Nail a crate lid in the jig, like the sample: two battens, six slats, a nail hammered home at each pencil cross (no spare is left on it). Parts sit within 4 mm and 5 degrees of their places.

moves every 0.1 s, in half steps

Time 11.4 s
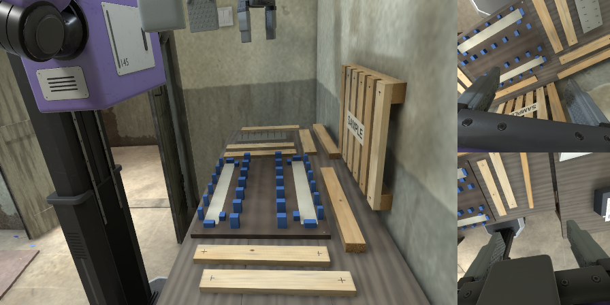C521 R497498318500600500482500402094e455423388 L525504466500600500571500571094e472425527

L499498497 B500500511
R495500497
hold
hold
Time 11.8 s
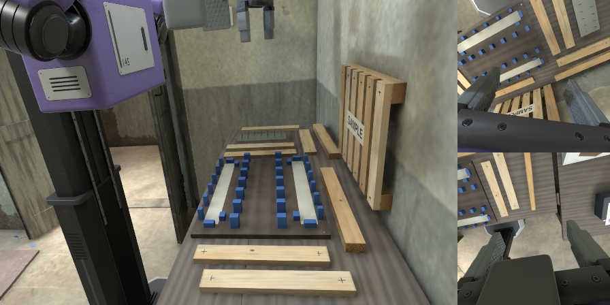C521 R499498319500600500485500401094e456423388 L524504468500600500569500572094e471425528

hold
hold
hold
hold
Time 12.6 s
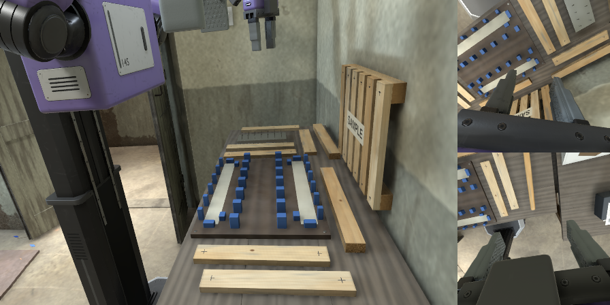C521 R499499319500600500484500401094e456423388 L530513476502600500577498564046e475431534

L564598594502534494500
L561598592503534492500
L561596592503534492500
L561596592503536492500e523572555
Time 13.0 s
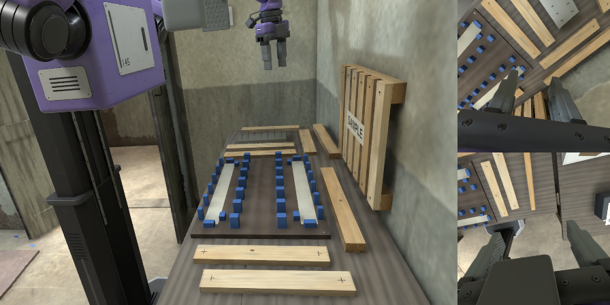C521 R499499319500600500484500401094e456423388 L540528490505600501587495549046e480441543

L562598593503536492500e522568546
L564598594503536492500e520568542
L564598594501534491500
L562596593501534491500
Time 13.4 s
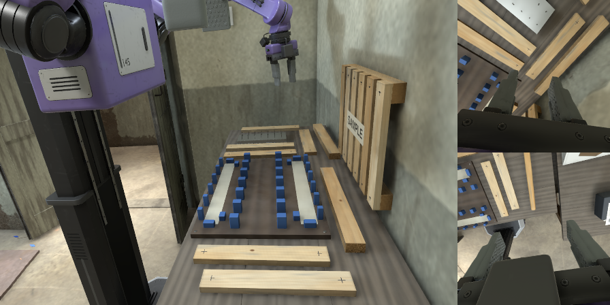C521 R499499319500600500484500401094e456423388 L550543505509600500595492531046e484452550

L562596593501534491500
L562598593503536492500
L564598594503536492500
L564598594504536491500
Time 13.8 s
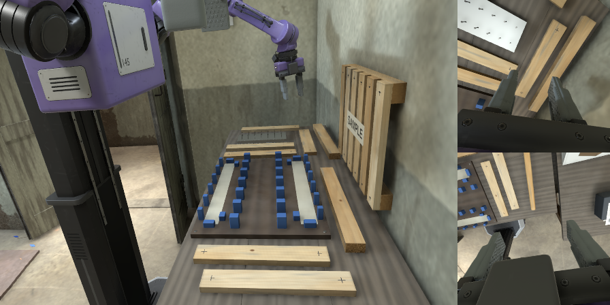C521 R499499319500600500484500401094e456423388 L560559519512599499599488512046e487463554

L565596593504536491500
L567594589504534491500
L581588577501530491500
L596582561500524493500
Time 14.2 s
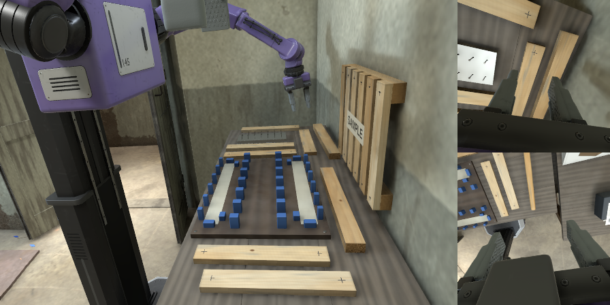C521 R499499319500600500484500401094e456423388 L571573533515599497599484494046e492473553

L604582535501516496500
L599584512
L571566495
hold
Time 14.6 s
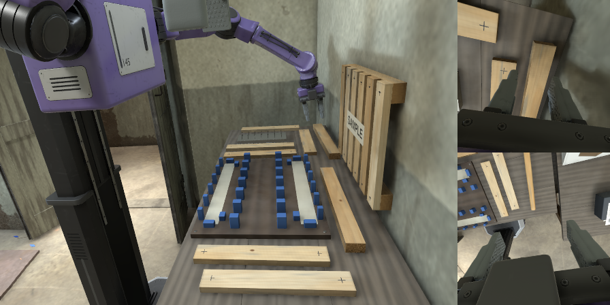C521 R499499319500600500484500401094e456423388 L584586536516599497598484489046e503487542

hold
hold
L501498498499500497500
hold
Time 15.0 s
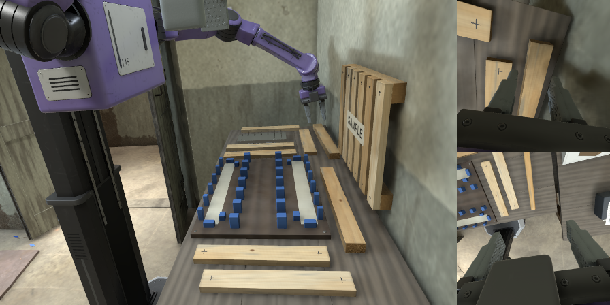C521 R499498319500600500484500401094e456423388 L585586535517599497598483489046e504489540

hold
hold
R500502500
R499508504501496503500
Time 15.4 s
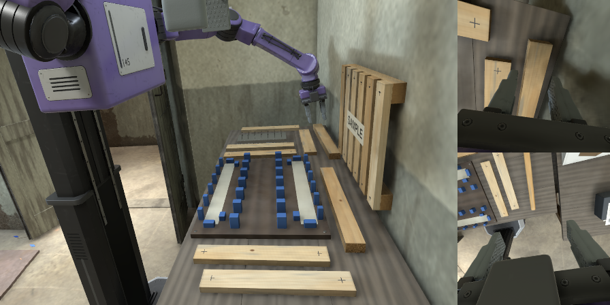C521 R499499319500600500484500401094e456423388 L586586535517598497598483489046e504489540

R500522510502492511500
R503540517504484519500e518510488
R506562526505478528500e528514480
R505580535508470534500e534518475
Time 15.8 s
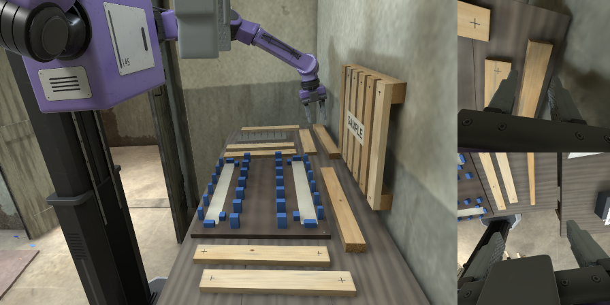C521 R500505322489599502493501400094e459425387 L586586535517598497598483489046e504489540

R503598546511460541500e545526470
R502612554512452547500e551534464
R500622563514444551500e556542461
R498630571516436552500e561550457
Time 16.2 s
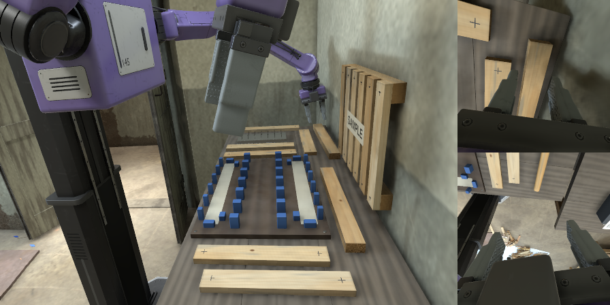C521 R500523330464593502518509402094e466429381 L586586535517598497598482489046e504489540

R496636580520430552500e565560455
R497640590522424549500e565568450
R498642598527420545500e565578447
R502640608530416537500e562586445
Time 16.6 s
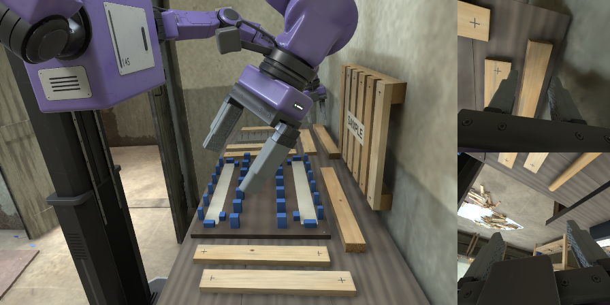C521 R500545344441580492551530419094e477440374 L586586535517598497598483489046e504489540

R508636617533416530500e557594445
R516630625537418520500e550598444
R526620632542422509500e543604444
R536608639544426499500e534606443
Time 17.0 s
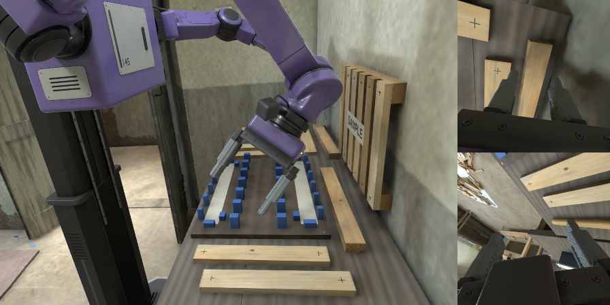C521 R502565364437575480574550456094e486455366 L586586535517598497598483489046e504489540

R548594639547434488500e525608442
R562578637546444478500e517608444
R574562626545456470500e508610442
R587546610541468465500e498608443
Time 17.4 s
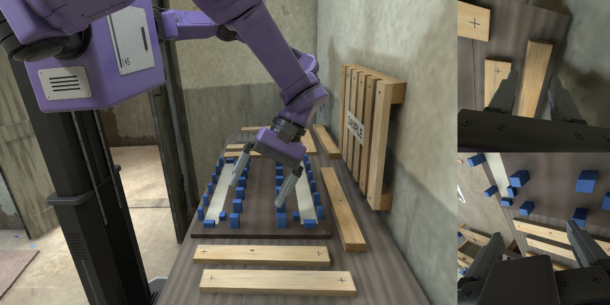C521 R512578385451586482587548494094e489472357 L586586535517598497598483489046e504489540

R597530588537478460500e491602446
R606518560532488457500e483598447 Le501500498
R611508532526498455500e476592447
R611502503520506456500e472586452
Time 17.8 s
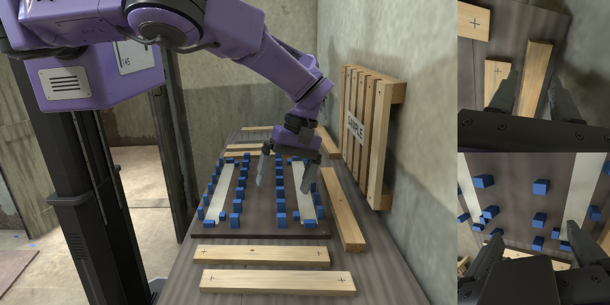C521 R528581395473596495596528507094e488488349 L586586535517598497598483489046e504489540

R608496479515514460500e468576454 Le495508504
R601496455510518461500e466568457
R591496438505520465500e465562462
R577496426501522470500e464552464
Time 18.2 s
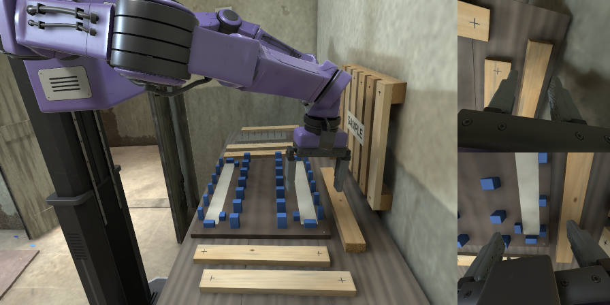C521 R544581388492600501600508499094e483500342 L586586535517598497598483489046e504490541

R564496420498520474500e467544470
R551496421497520479500e470534473
R540498431497516483500e475530480
R529498443496514488500e481520485
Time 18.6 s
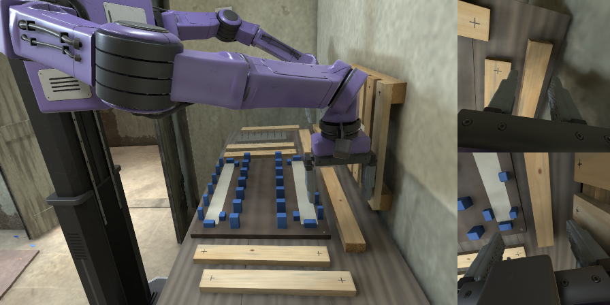C521 R552580376504600501599497489094e478506338 L586586535517598497598483489046e504490541

R519498457497510491500e488514489
R510500475e493506493
R507498483e496502495
Re498502499
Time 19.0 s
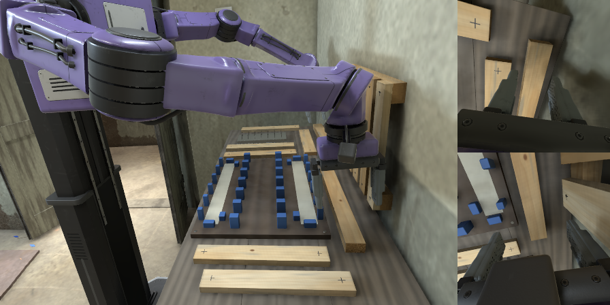C521 R554580372507600499599493486094e476508337 L586586535517598497598483489046e504490541

hold
hold
R499500502
hold
hold
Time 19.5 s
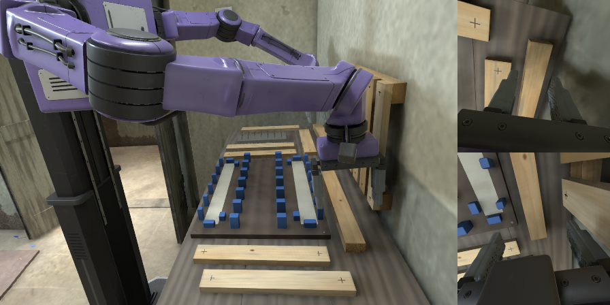C521 R554580372507600499599493485094e476508337 L586586535517598497598483489046e504490541

R502528501500500500460
R503550499500500500460
R503550499500500500462
R503530499
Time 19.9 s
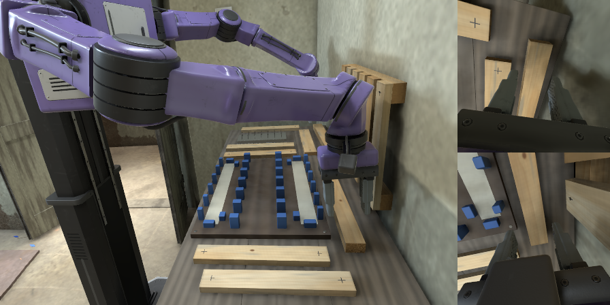C521 R554585372507600499599493486046e477510338 L586586535517598497598483489046e504490541

hold
hold
hold
hold
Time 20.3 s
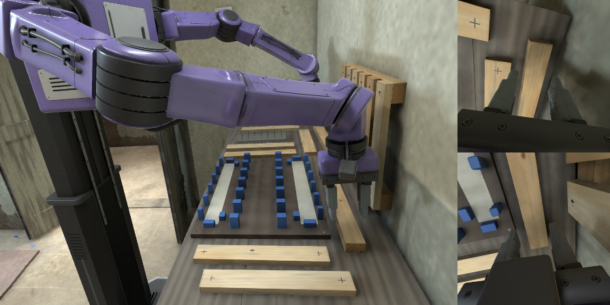C521 R554587372507600499599493485046e477510339 L586586535517598497598483489046e504490541

hold
R502522497499500497500
R505544496e498526513
R505560496
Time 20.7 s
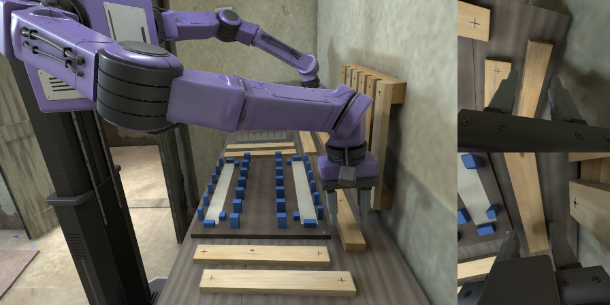C521 R555591371508600499599492486046e477511339 L585586535517598497598483489046e504490541

R506558499499500497500
R503542499
hold
hold
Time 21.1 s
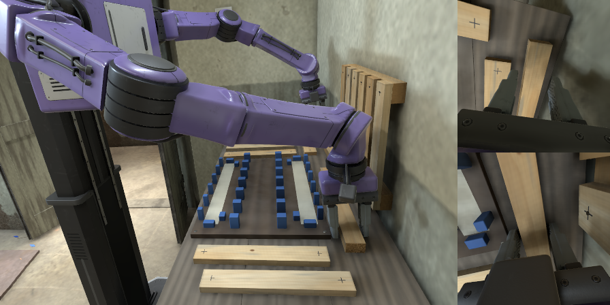C521 R555597371509600499599491486046e477515342 L586586535517598497598483489046e504490541

R500502500
hold
R500500500500500500460
R500500500500500500460
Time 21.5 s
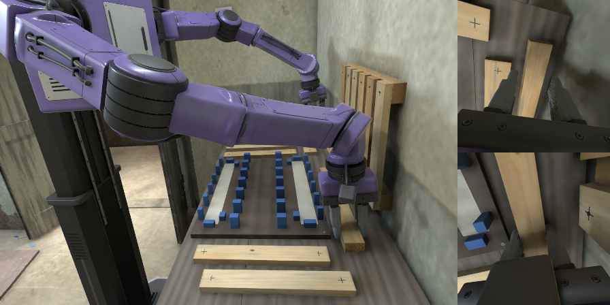C521 R555597371509600499599491485035e477515342 L586586535517598497598483489046e504490541

R500500500500500500465
hold
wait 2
R497458501
R492416502e492464466
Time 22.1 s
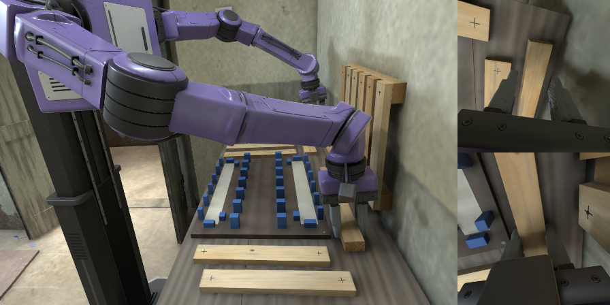C521 R555595371509600498599491486035e477515342 L586587535517598497598483489046e504490541

R481380506501500503500e487452455
R462378513502500508500e484452455
R430408528503500514500e478464458
R401446542503500517500
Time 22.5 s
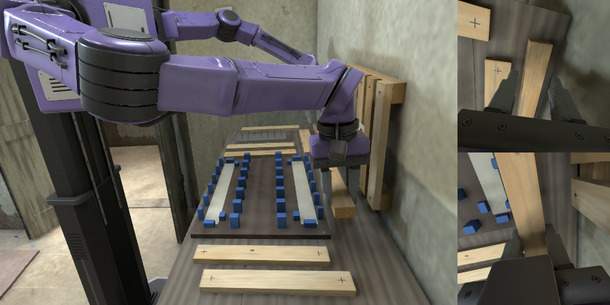C521 R549578374505600499599495486035e475508335 L585586535517598497598483489046e504490541

R380476551503500514500
R371492555e459492457
R366496554e454496457
R366498554e455500462
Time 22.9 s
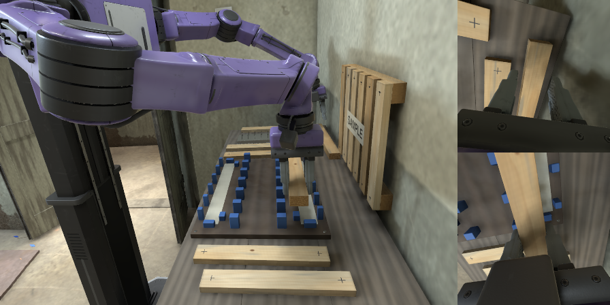C521 R529576382501600499599499486035e468506328 L586586535517598497598483489046e504490541

R365500553e458498466
R366500554e463498472
R366500554e467502477
R366500554e472506484
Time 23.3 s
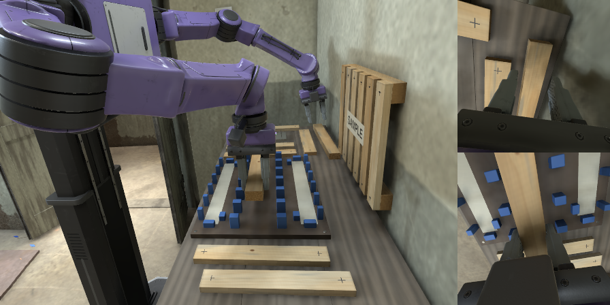C521 R509576390501600499599499485035e462505323 L586586535517598497598483489046e504490541

R366500554
R370506552
R394534542
R424560530502498501500e490538508
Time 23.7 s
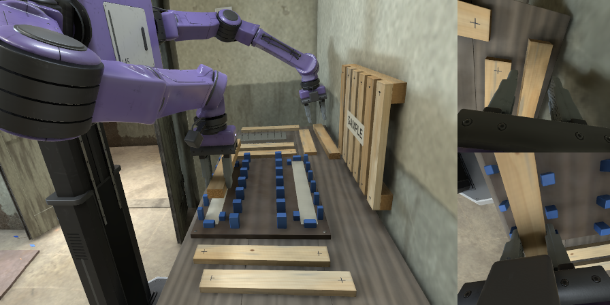C521 R490579398501600499599499485035e459507322 L585586535517598497598483489046e504490541

R456560518
hold
hold
hold
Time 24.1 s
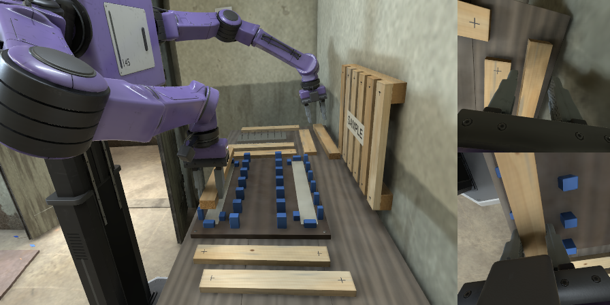C521 R486585400500600499599500486035e459511323 L586586535517598497598483489046e504490541

R499500502502500501500
hold
hold
hold
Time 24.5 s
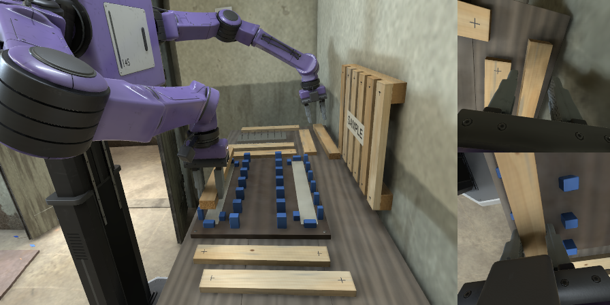C521 R486585400500600500599500486035e459511323 L586586535517598497598483489046e504490541

R499500497
R501506496
R501520496
R499536497
R500548500
